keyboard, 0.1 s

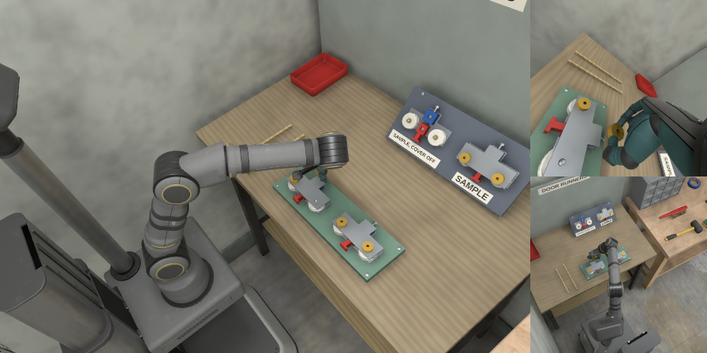R 1 808 652, 1 100 0, -14 0 99, 11, tips 15 23 91, 15 54 92, 6 38 53. Base. Camera 891, -13 77 62, 99 17 0

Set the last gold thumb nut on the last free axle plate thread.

> a2 f7 s8 q2 x11
